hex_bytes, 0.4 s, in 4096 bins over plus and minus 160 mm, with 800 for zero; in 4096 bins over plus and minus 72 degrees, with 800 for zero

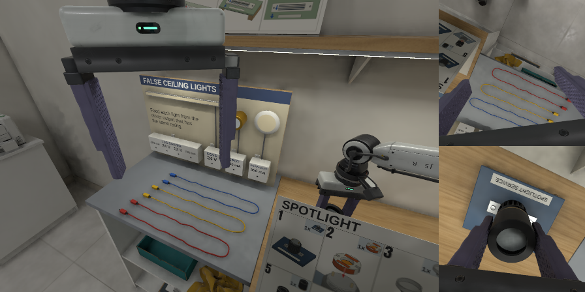R 340 503 383, 0 100 0, -99 0 17, 58. L -62 151 206, 0 100 0, -99 0 -16, 128. Base. Camera 595, 0 52 85, 100 0 0

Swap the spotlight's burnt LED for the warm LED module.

8027FE8498008008009F8800800800800800800000800800800
